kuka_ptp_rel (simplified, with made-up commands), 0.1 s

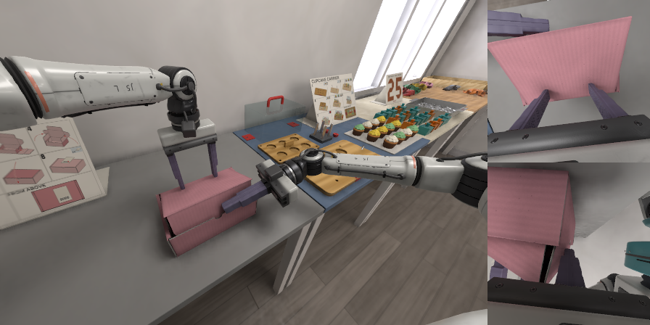R joints 79 60 -95 102 -17 51 -95, 416 -65 105, -11 96 -26, -99 -11 0, 0. L joints 114 -1 -116 58 -55 82 65, 539 -3 112, 0 -1 -100, -24 97 -1, 90. Torso joints 296. Base. Camera 153 -26 439, 77 -24 -60, -29 -96 0

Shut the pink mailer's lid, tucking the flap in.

R: PTP_REL {A1 1.12, A2 1.43, A3 -0.72, A4 -0.45, A5 0.55, A6 3.03, A7 3.49}
L: PTP_REL {A1 0.02, A2 0.15, A3 -0.04, A4 0.37, A5 -0.05, A6 -0.16, A7 0.15}
